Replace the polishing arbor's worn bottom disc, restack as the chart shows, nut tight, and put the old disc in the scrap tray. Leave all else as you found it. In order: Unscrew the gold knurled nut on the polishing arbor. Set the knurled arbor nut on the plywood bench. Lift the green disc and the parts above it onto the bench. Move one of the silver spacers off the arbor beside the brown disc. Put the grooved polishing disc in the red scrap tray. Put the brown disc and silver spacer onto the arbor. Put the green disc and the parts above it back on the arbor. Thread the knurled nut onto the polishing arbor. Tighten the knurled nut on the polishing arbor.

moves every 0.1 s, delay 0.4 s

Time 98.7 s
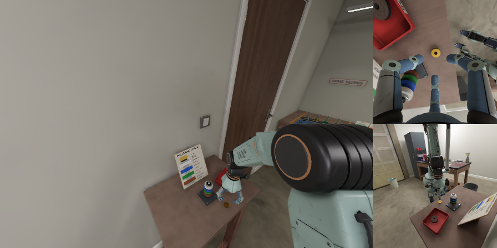C527 R552661350499600500479500402054t500465646i531518646m470517647e551536289

hold
R500501500t500504500i496498500m504498500
R500507501
R500514501t500504500i496498500m504498500
R500516500t500504500i496498500m504498500
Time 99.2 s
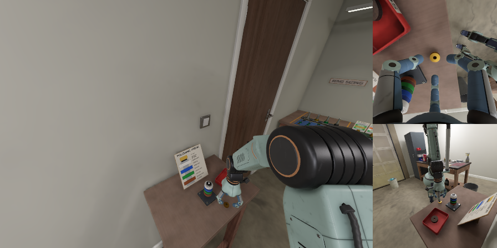C527 R552664350499600500479500402054t500465646i531518646m470517646e551537291

R500515500500500499500t500504500i496498500m504498500
R500515500t500501500i499499500m501499500
R500513500t500505499i493496498m507496498
R500507500t500501500i497498499m503498499
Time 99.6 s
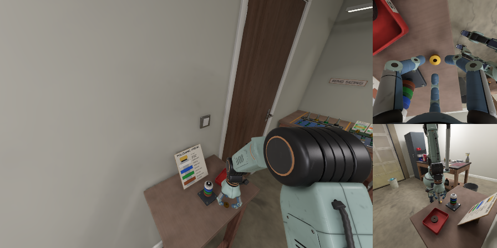C527 R552669350499600500479500402044t500470646i526515646m474515646e551539294

Rt500506498i492495497m508495497
R500500500t500501500i499499500m501499500
Rt500499501i503502502m497502502
Rt500501502i500500502m500500502
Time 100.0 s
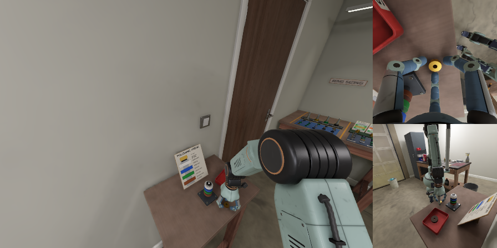C527 R552674350500600500479500402034t500474646i521512645m479512645e551542297

Rt500503501m502499501
Rt500504500i497498500
Rt500505500i496498500m504498500
Rt500505500i496498500m504498500
